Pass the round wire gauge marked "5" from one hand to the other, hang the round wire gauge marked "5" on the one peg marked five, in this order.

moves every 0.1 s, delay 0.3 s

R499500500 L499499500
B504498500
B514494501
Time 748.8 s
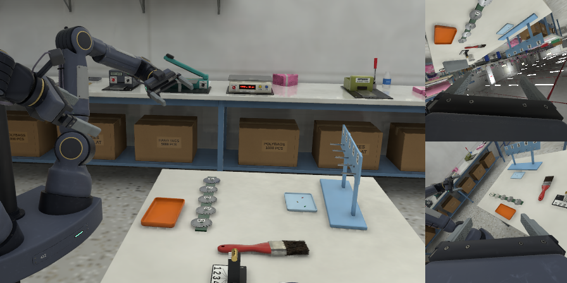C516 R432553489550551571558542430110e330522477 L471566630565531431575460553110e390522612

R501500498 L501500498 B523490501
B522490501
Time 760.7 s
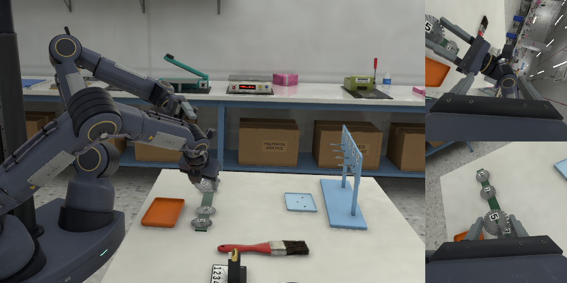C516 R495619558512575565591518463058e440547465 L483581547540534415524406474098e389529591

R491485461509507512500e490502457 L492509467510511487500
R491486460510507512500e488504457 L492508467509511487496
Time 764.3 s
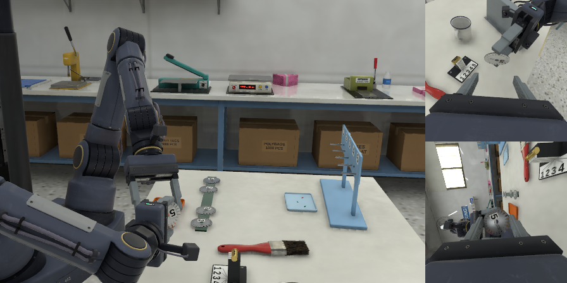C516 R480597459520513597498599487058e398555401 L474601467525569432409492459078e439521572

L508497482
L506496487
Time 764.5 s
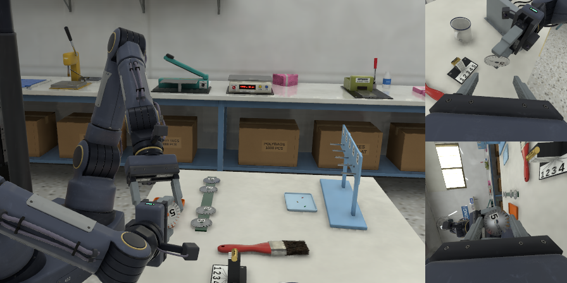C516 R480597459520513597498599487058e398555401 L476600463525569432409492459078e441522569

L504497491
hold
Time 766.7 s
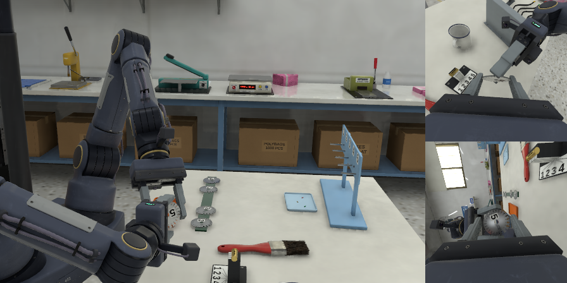C516 R480597459520513597498599487077e398555401 L479599457525569432409493459059e443522563

R506496487497500500500 L499497521500498500500
R509493481493501499500 L505495529500496500500
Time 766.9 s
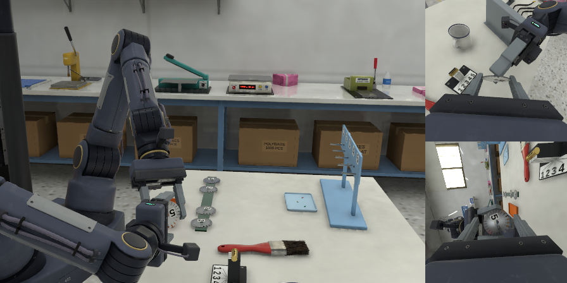C516 R480597459520513597498599487077e398555401 L479599457525569432409493459059e443522563

R509489477488501497500 L515491537501491501500
R506487477485502496500 L524486543502486501500
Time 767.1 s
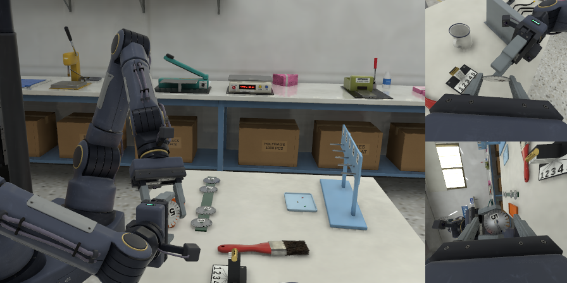C516 R481597457520513597498599487077e398555401 L478599460525569432409493459059e442522567

R503485478483502496500 L531482545503483501500
R499484479483502496500 L536481544503481501500
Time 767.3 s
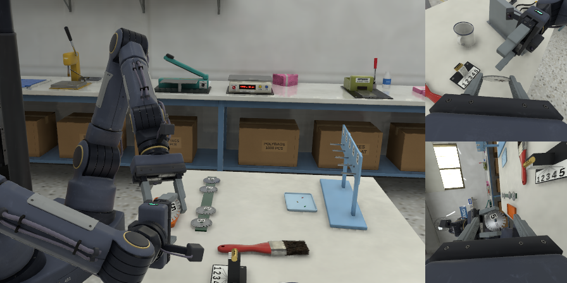C516 R483596452521519596499598481077e398553403 L480598466528569433411493456059e439522572

R495483480483502496500 L539481541503481501500
R492483481483502496500 L540480539503481501500
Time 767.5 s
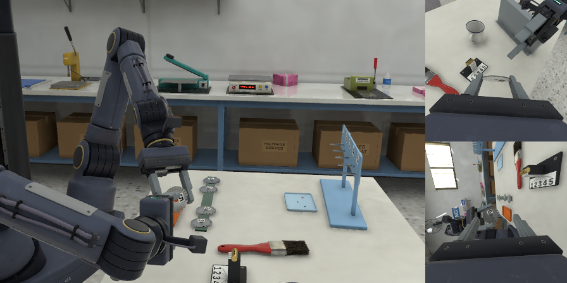C516 R484593447523529593501595470077e397549405 L486595475534570438416493446059e435522578

R489483481482502496500 L540480538503481501500
R488484481482502496500e481483515 L540480537503481501500
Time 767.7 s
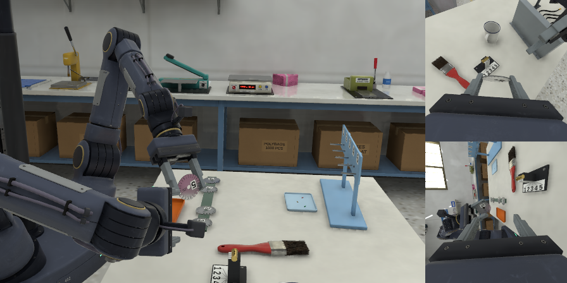C516 R484589443525540588504591458077e394545409 L493591484541572445424493435059e432522581

R487485481483502496500 L540479536502481500500
R486486480483502496500 L542478537502481500500
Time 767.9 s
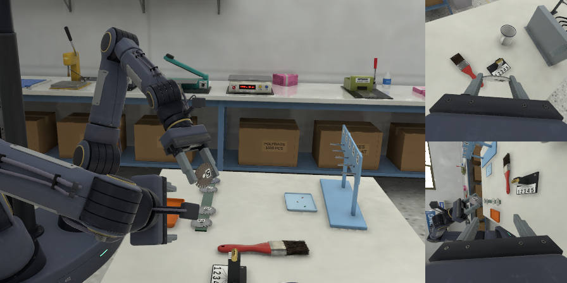C516 R482586439528550582505585447077e391540412 L502587492548574452434494425059e431522583

R485486479483502495500 L542478537503481501500
R484487479483502496500 L541479536503481501500
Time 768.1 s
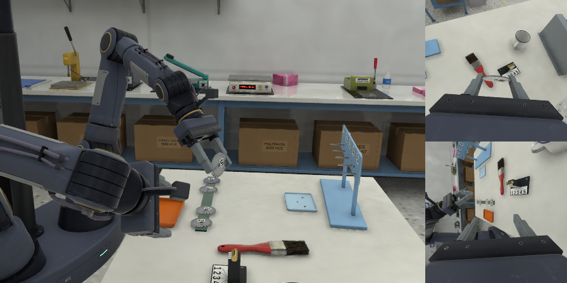C516 R479583434531559575507577437077e387537415 L510583499553575460445495417059e431522583

R485488479483502496500 L539480533503482501500
R487490482486502497500 L534482528502485500500
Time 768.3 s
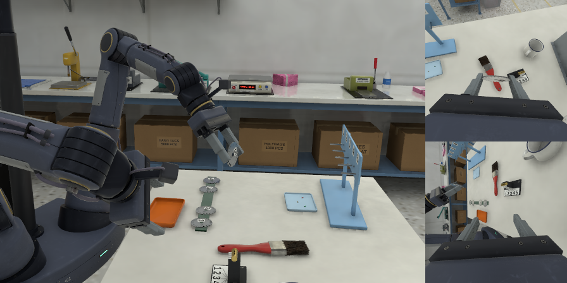C516 R477580430534566567508569428077e383534419 L519579507557576469456496410059e433522582

R490493486489502498500 L525486521502488500500
R492495490492501498500 L519490516501491500500
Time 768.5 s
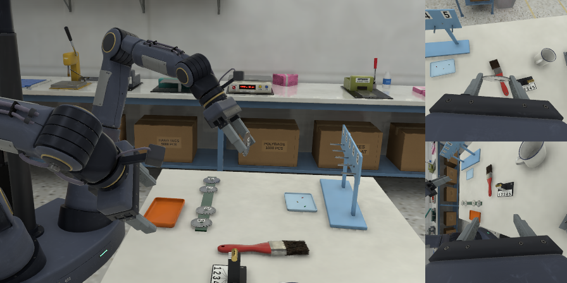C516 R473577425537573557509559420077e379531423 L528574514560577479469498405059e435522579

R495496494495500499500 L511493510501495500500
hold
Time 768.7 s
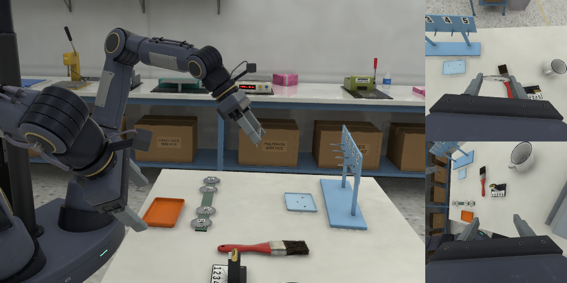C516 R471576422539577550509551414077e376529426 L534571520561578486479499402059e438522577

hold
L499499500
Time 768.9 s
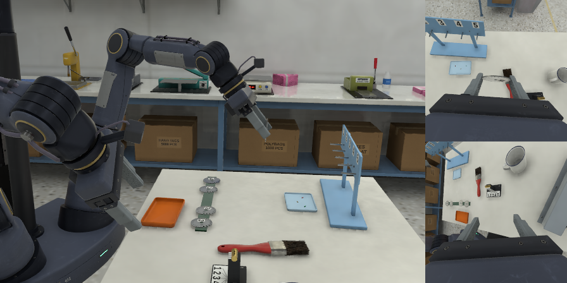C516 R470575420541579546509546412077e375528427 L538569523562578490484500401059e439522575

hold
hold
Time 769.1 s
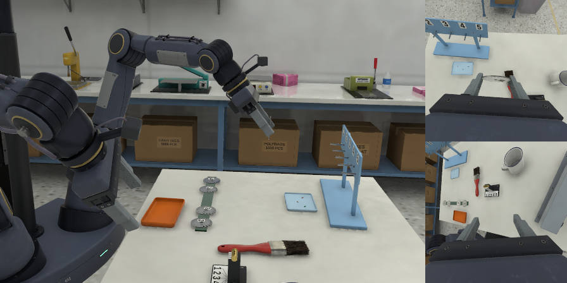C516 R470575419540580545509545411077e375528427 L539569523562578491485500401059e439522575

hold
R498500501
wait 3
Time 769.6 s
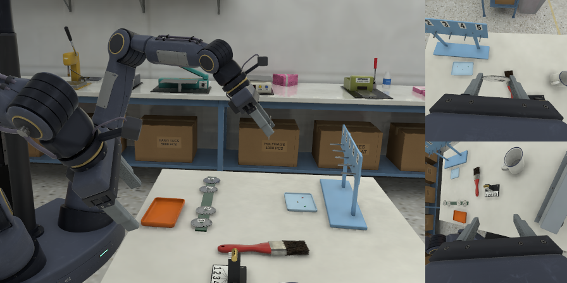C516 R470575419540580545509545411077e375528427 L539569523562578491485500401059e439522575

L507505504
L516512508
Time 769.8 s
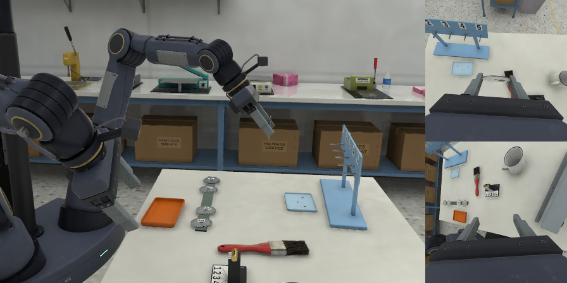C516 R469575419540580545509545411077e375528427 L539569523562578491485500401059e439522575

L526520512499499499500
L532524515
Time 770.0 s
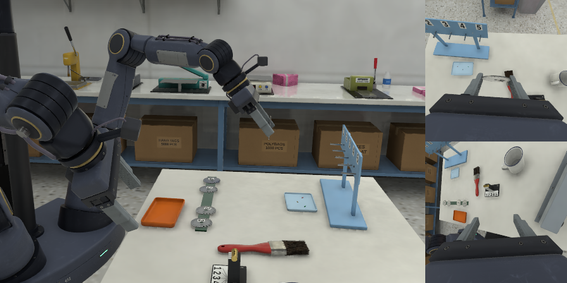C516 R469575419540580545509545411077e375528427 L539569523562578491485500401059e440522575

L535526516e521506486
L538527516500500499500
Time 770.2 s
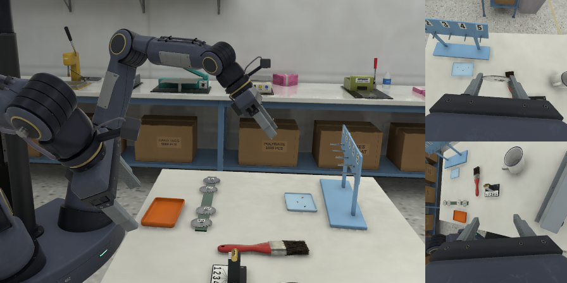C516 R469575419540580545509545411077e375528427 L543572525562578491485500401059e443523573

L537526514
L538526514
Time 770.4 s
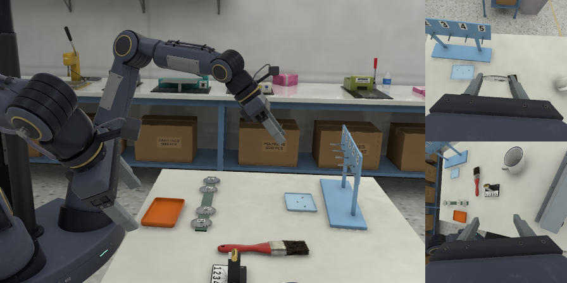C516 R470575419540580545509545411077e375528427 L550578528562578491486500401059e447524571

L538526512
L537525511500500499500
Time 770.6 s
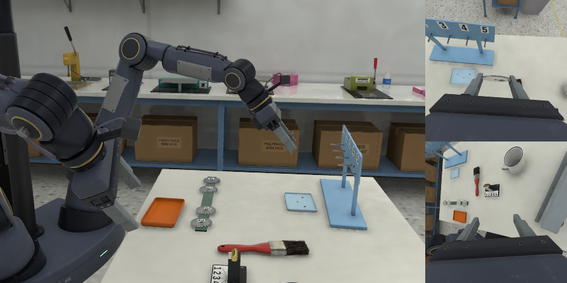C516 R470575419540580545509545411077e375528427 L559584531563577491486500401059e453527568

L535523509
L531519506499500498500
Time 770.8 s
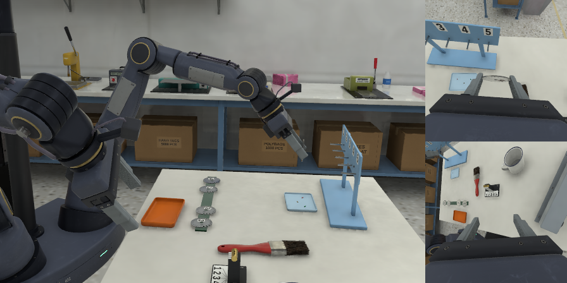C516 R470575419540580545509545411077e375528427 L567589534563577491486500401059e459530566

L526515504
L522512503500500499500
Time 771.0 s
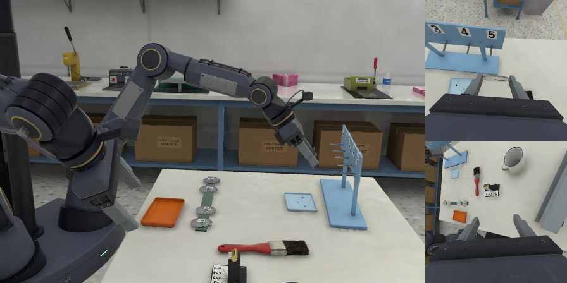C516 R470575419540580545509545411077e375528427 L575595536563577491486500401059e466534565

L516508501
L511505500
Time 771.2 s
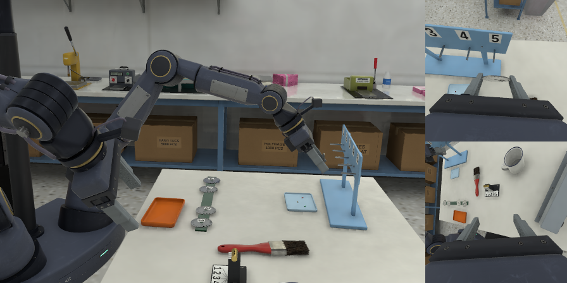C516 R470575419540580545509545411077e375528427 L581599537564576491486499401059e471538564

L505502500
L501500500
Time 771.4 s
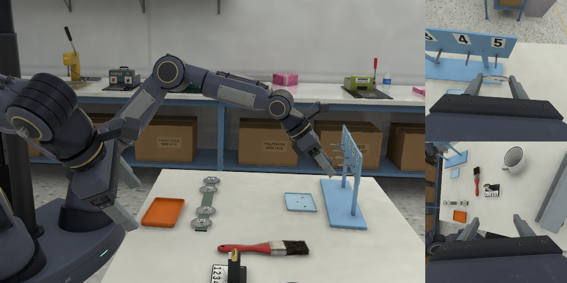C516 R470575419540580545509545411077e375528427 L585601537564576491486500401059e474541563

hold
hold
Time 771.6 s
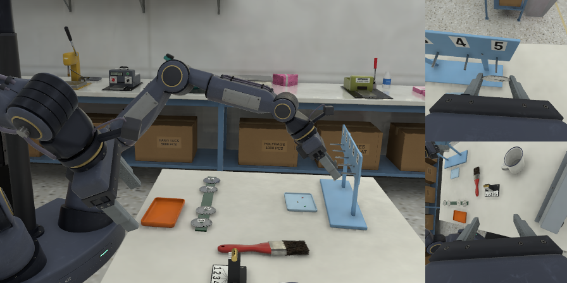C516 R470575419540580545509545411077e375528427 L588603537564576491486500401059e476542563

L499499501
hold
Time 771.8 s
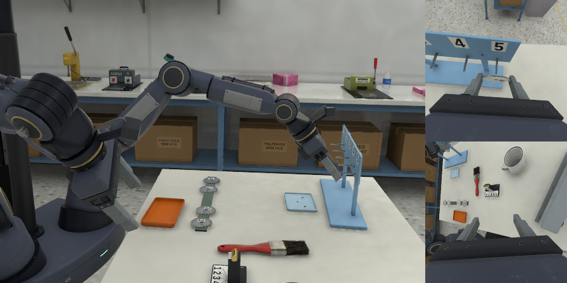C516 R470575419540580545509545411077e375528427 L588603537564576491486500401059e476542563

L500500500
L502500500
L504501500500501501500
L505501500
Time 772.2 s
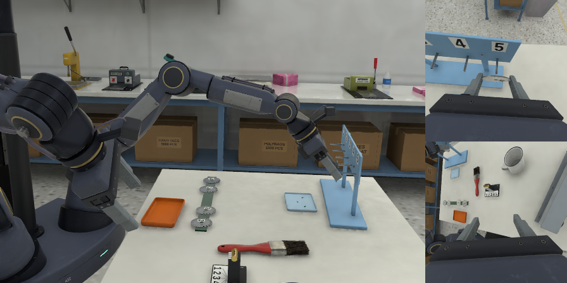C516 R470575419540580545509545411077e375528427 L588603537564576491486500401059e476542563

L505501500500500500500
L505501500
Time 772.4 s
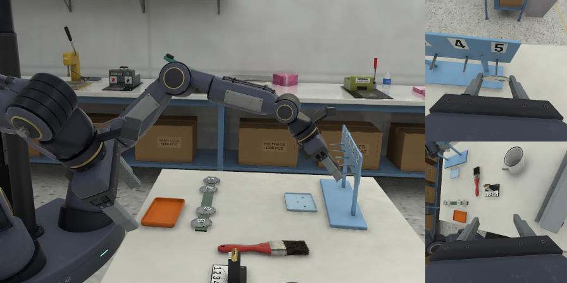C516 R470575419540580545509545411077e375528427 L589603537564577490485500401059e477543562

L505499500
L505499499
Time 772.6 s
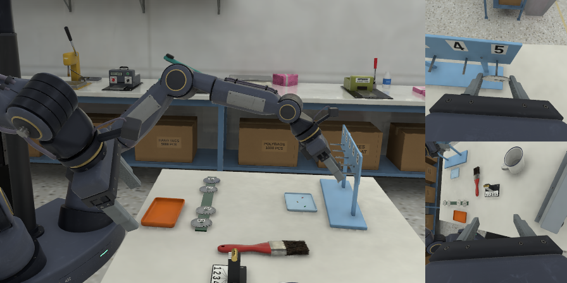C516 R470575419540580545509545411077e375528427 L590604537563577490485500401059e478545562

L505499499
L504500499
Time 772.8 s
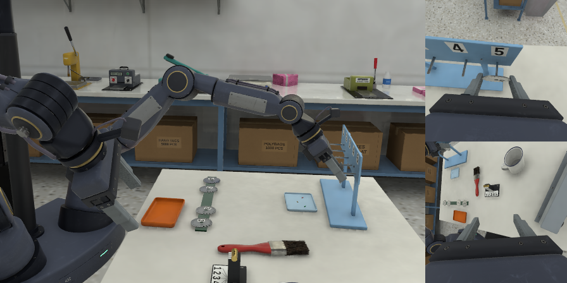C516 R470575419540580545509545411077e375528427 L591604537563577490485500401059e479546562

L505499500
L505500499
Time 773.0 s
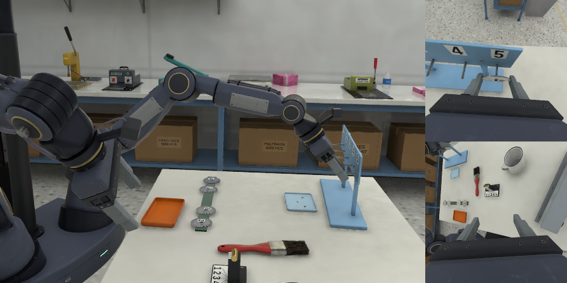C516 R470575419540580545509545411077e375528427 L593604537563577491485500401059e480547561

L505500500
L504500500
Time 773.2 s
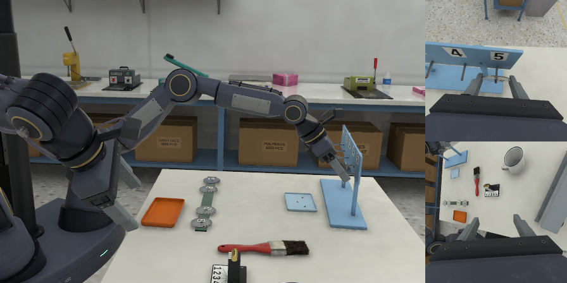C516 R470575419540580545509545411077e375528427 L594604536563577490485500401059e481548561

L503500500
L503500499
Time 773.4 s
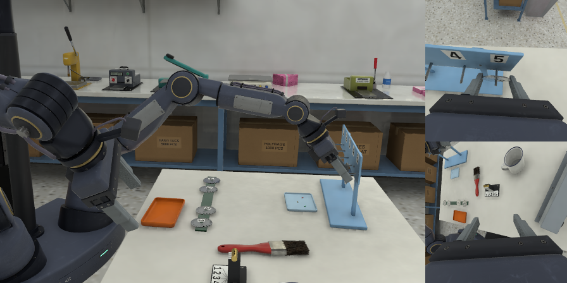C516 R470575419540580545509545411077e375528427 L595604536563577490485500401059e482549560

hold
hold
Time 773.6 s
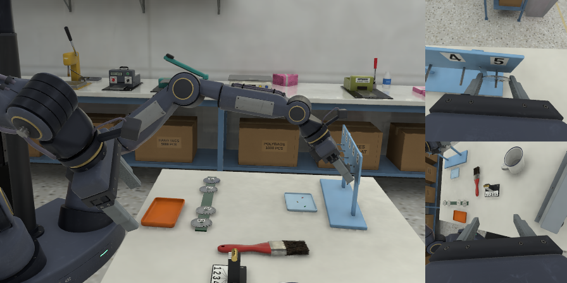C516 R470575419540580545509545411077e375528427 L596604536563577490485500401059e483550560

hold
hold
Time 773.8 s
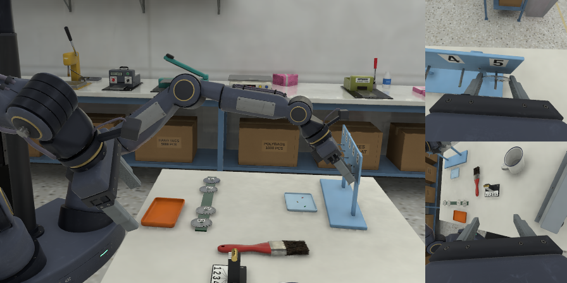C516 R470575419540580545509545411077e375528427 L597604536563577490485500401059e483551560

hold
hold
L499498500
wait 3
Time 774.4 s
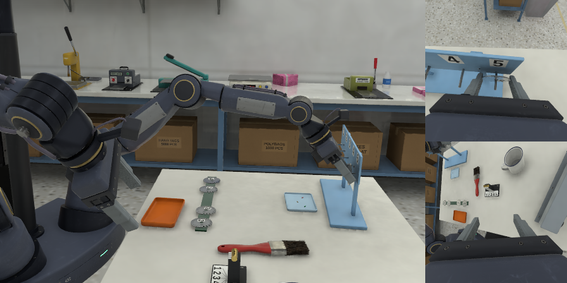C516 R470575419540580545509545411077e375528427 L597604536563577490485500401059e483551560

L499499501500500500519
hold
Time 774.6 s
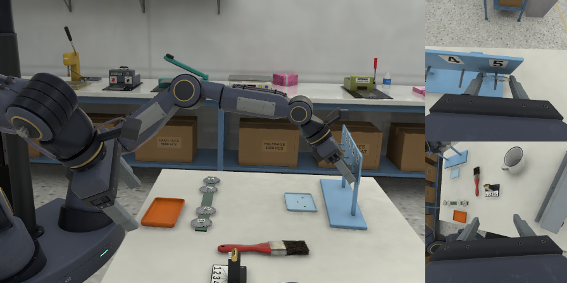C516 R470575419540580545509545411077e375528427 L597604536563577490485500401059e483551560

hold
hold
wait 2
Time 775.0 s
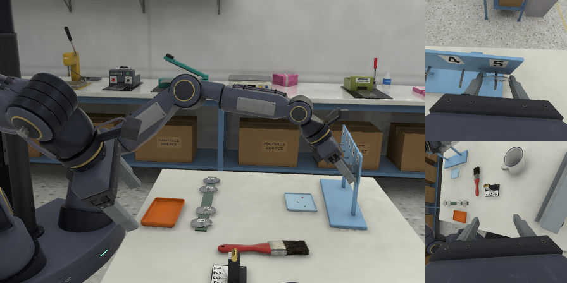C516 R470575419540580545509545411077e375528427 L597604536563577490485500401070e483551560

L494498501
L484494502
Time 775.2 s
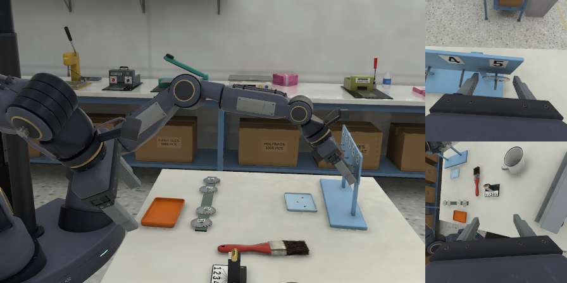C516 R470575419540580545509545411077e375528427 L597604536563577490485500401078e483551560

L472487504
L461479506500500501500
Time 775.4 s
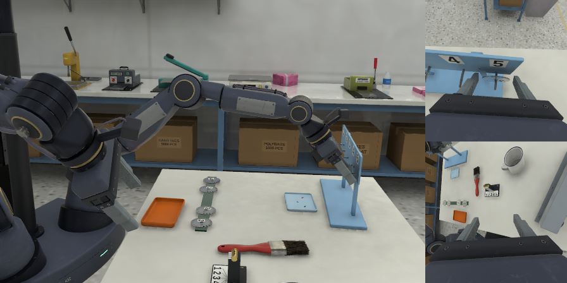C516 R470575419540580545509545411077e375528427 L596604536563577490485500401078e483550560

L456473507
L456470507501500502500
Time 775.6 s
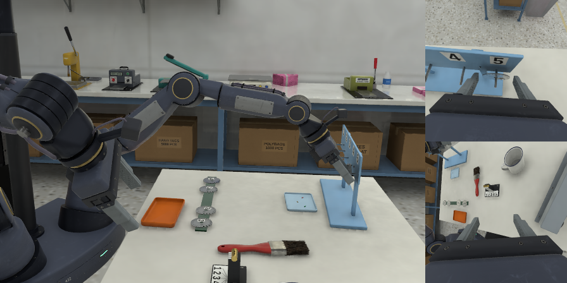C516 R470575419540580545509545411077e375528427 L593603537563577491485500401078e478545562

L462472506
L470477505501500502500
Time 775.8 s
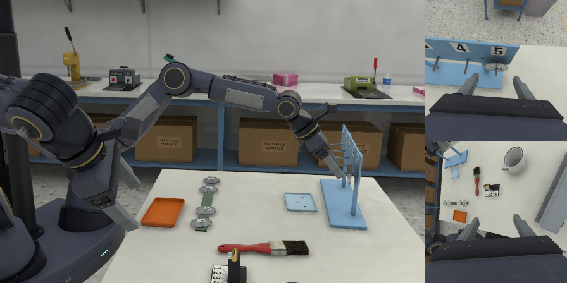C516 R469575419540580545509545411077e375528427 L584598538563577490485500401078e470538565

L481485503500500502500
L491493501
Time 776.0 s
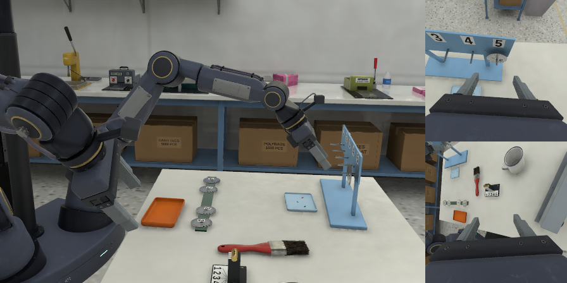C516 R469575419540580545509545411077e375528427 L575592539563578491485500401078e463532567

L498498501
hold
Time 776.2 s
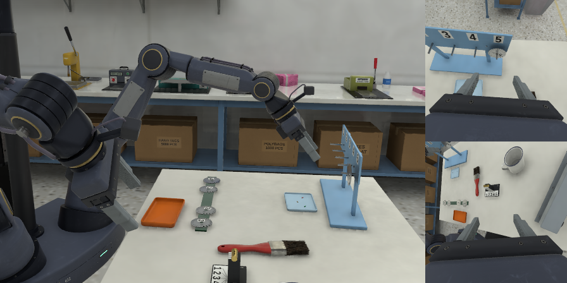C516 R469575419540580545509545411077e375528427 L570588540562578491486500401078e459530569

hold
hold
